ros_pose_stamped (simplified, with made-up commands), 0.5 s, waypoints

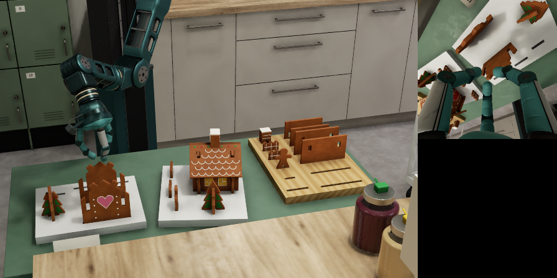R 190 -469 198, 7 4 -100, -89 45 -5, 24, tips 0 -20 152, 18 10 152, -17 10 152. Base. Camera 1235 -1546 1030, -47 74 -47, 84 53 -1
pose: {position: {x: 0.1897, y: -0.4689, z: 0.1977}, orientation: {x: -0.526, y: 0.850, z: -0.003, w: 0.039}}
gripper: {position: 0.0241}
thumb: {thumb_x: 0.0000, thumb_y: -0.0203, thumb_z: 0.1520}
index: {index_x: 0.0178, index_y: 0.0103, index_z: 0.1516}
middle: {middle_x: -0.0174, middle_y: 0.0100, middle_z: 0.1517}
base: {forward: 0.0000, left: 0.0000, turn_left: 0.000}

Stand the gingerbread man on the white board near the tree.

pose: {position: {x: 0.3388, y: -0.3288, z: 0.2260}, orientation: {x: -0.669, y: 0.738, z: 0.090, w: 0.030}}
gripper: {position: 0.0259}
thumb: {thumb_x: 0.0000, thumb_y: -0.0213, thumb_z: 0.1530}
index: {index_x: 0.0188, index_y: 0.0103, index_z: 0.1526}
middle: {middle_x: -0.0184, middle_y: 0.0110, middle_z: 0.1527}
base: {forward: 0.0002, left: 0.0000, turn_left: 0.000}
